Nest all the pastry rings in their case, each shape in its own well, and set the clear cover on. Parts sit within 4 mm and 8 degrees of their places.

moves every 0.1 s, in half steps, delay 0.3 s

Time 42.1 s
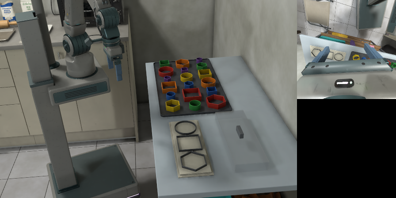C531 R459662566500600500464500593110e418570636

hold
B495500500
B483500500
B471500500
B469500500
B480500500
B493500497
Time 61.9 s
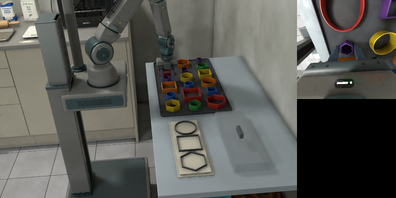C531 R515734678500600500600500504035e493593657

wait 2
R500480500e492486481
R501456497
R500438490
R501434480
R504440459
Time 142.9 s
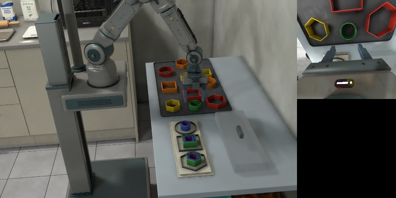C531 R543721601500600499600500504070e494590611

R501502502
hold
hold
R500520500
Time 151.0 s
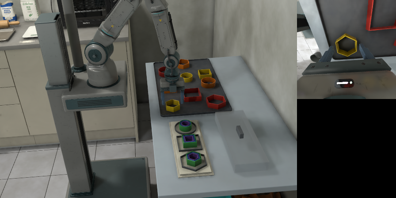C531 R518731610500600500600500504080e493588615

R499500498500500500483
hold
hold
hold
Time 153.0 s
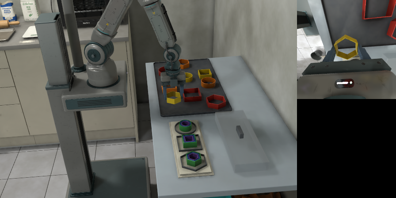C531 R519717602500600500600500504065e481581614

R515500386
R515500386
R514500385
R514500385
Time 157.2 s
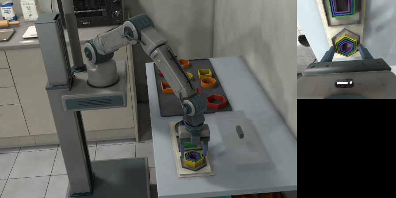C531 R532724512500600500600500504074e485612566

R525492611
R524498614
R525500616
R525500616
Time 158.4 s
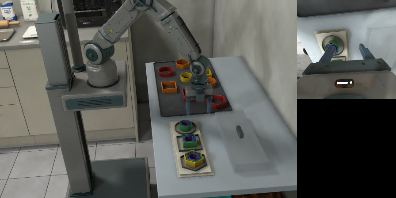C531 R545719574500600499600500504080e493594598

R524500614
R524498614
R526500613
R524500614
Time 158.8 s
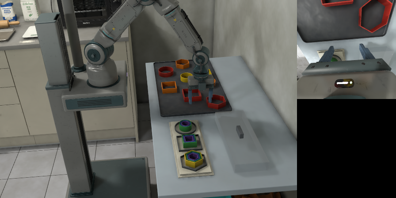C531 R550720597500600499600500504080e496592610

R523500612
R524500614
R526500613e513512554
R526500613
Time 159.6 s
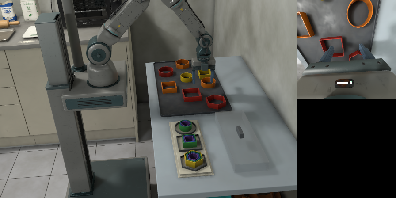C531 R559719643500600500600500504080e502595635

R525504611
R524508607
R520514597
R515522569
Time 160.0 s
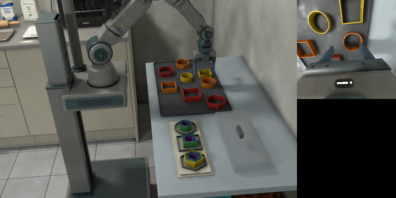C531 R564719666500600500600500504080e504599648

R509524542e513528520
R506516515e509516503
R501506504
hold
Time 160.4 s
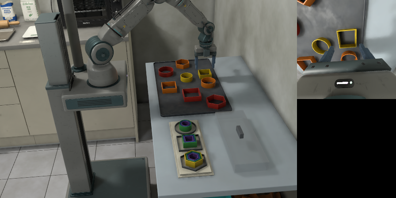C531 R567722686499600500600501504080e506607659

hold
hold
R502520499
R502540499
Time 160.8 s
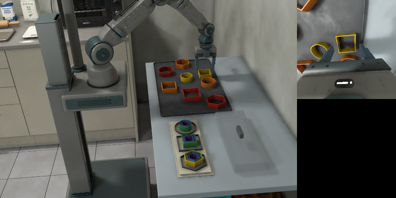C531 R568724688500600500600500504080e507609660

R499550498
R500540500
R500522500
hold
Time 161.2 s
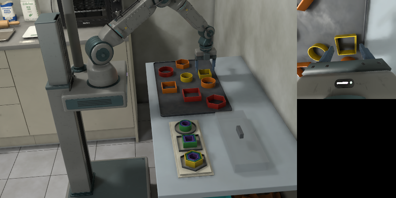C531 R568730688499600500600501504080e509611660

R500500500
R499500498500500500483
R500500500
hold
hold
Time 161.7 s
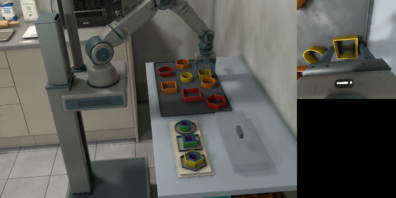C531 R568734688500600500600500504080e510614661

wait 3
R500500500500500500497
hold
hold
R499478498
R499456498
R497438492
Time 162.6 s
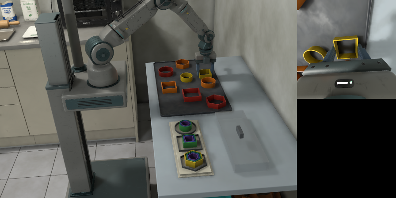C531 R568734688500600500600500504065e510615661

R494436480
R490442461
R486452440
R478466418
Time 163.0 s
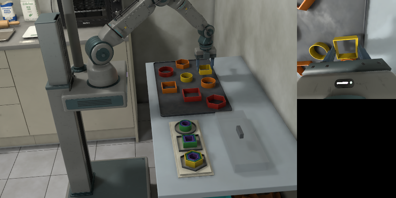C531 R568725687500600500600500504065e508610660

R473478400
R471490389e483462436
R469496386e485468435
R470498385e486472437
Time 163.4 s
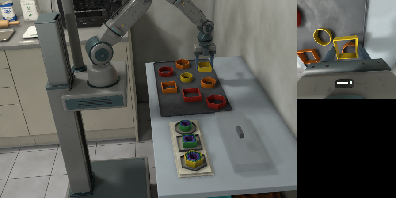C531 R564716671500600500600500504065e502598650

R469500386e484476441
R470500385
R469500383
R469500383
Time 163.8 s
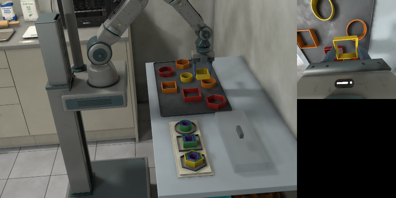C531 R559715650500600500600500504065e500593640

R469500386
R469500386
R470498385
R470498385
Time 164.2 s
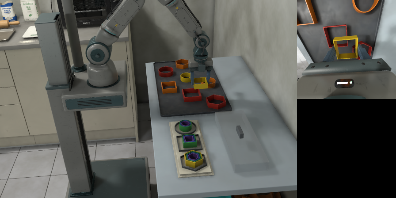C531 R553715627500600500600500504065e496590628

R470500385
R469502386e482502435
R470500385
R470500385
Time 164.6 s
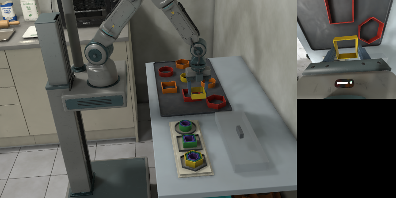C531 R547715603500600500600500504065e493588616

R470500385
R469500386
R468500384
R470500385
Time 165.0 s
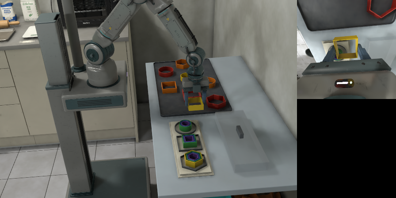C531 R541715577500600500600500504065e489589601

R472504386
R472510391
R473518403
R482524430
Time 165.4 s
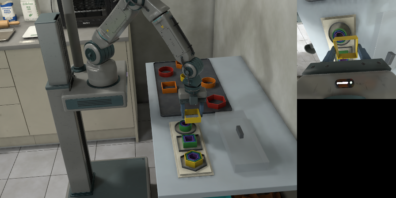C531 R535715556500600500600500504065e487592592

R489528459
R496520483
Re495506489
hold
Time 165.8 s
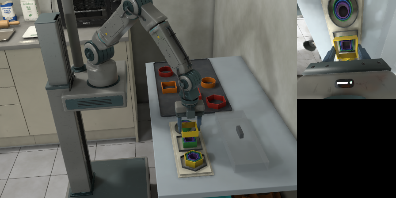C531 R531719539500600500600500504065e485597581

hold
hold
R501510502
R500522500
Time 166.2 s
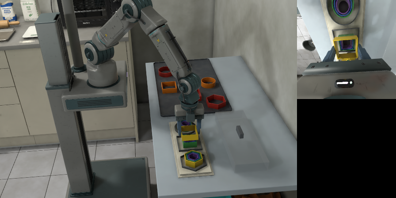C531 R531721538500600499600500504065e485599578

R500530500
R500530500
R498530501
R500530500
R500524500
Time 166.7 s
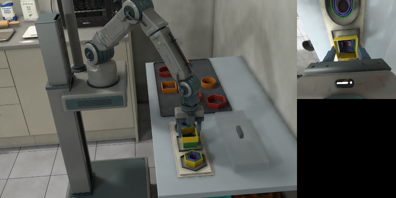C531 R531725538500600499600500504065e486601577

R500518500
R500508500
hold
hold
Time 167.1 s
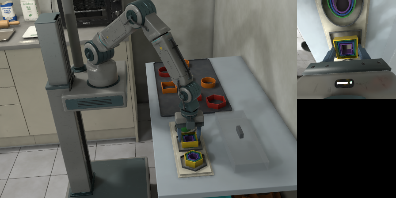C531 R531731538500600500600500504065e488605575

hold
R498500501500500500509
hold
R500500500
hold
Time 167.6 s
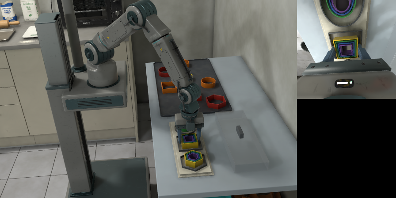C531 R531732538500600499600500504065e489605575

R501490502
R501472502
R501458512
R501452526
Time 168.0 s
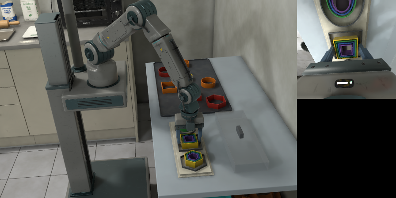C531 R531732538500600499600500504074e489605575

R503458551500500500506
R508466576
R510480597
R511490609
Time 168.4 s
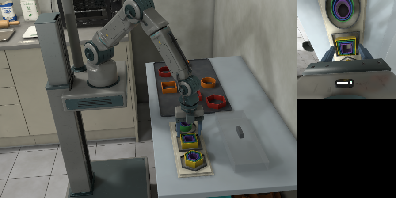C531 R531723541500600499600500504074e487600579

R510496614
R510498614
R510500614
R510500614
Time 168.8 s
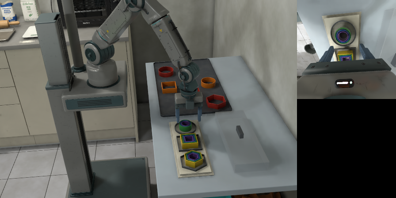C531 R532720561500600499600500504080e487593590

R511500613e507484553
R510498614
R510500614
R510500614
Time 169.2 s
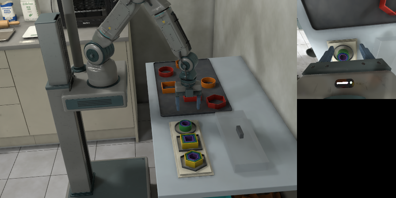C531 R534720584500600499600500504080e489589603

R511500613
R511500613
R511500613
R510500614
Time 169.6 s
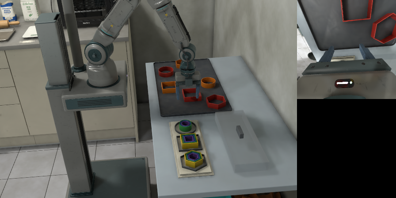C531 R536720607500600499600500504080e491586615

R510500614
R510500614
R511500613
R511500613
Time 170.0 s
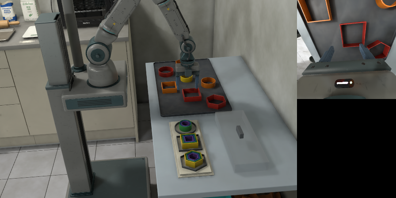C531 R538720631500600499600500504080e492586629

R511500613e504512555
R510502614
R509506610
R510512604
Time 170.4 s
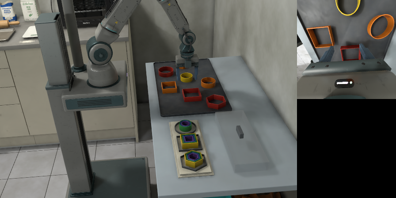C531 R540720654500600499600500504080e492588642

R508518584
R505524554
R504520527
R501510509
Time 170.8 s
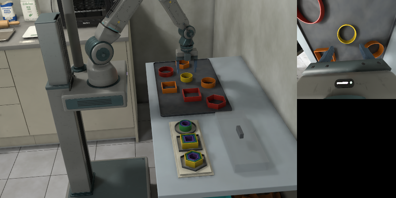C531 R541721676500600499600501504080e493591654

hold
R499500498
hold
R500504500
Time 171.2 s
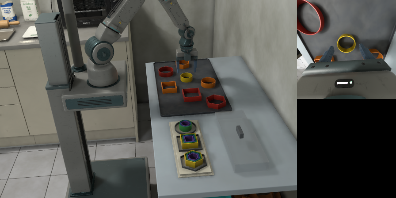C531 R542725681500600500600500504080e495595660

R500520500
R500538500
R500544500
R500538500
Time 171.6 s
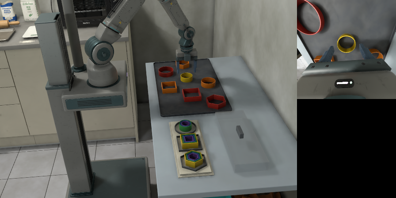C531 R542725681500600500600500504080e495595659

R499522498
hold
hold
R500500500500500500483
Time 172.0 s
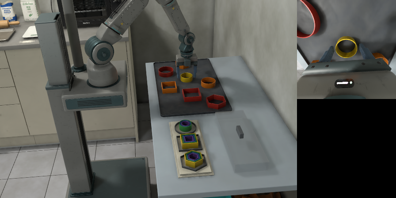C531 R542733681500600500600500504080e499600662

hold
hold
hold
hold
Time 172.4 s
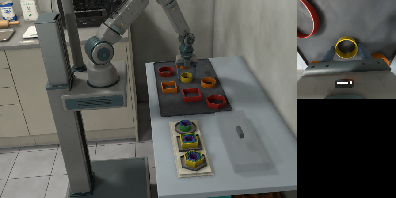C531 R542734681500600500600500504067e499600662

R500500500500500500495
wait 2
R500480500
R499458498
R499438491
R497434481
R496440462
R494452441
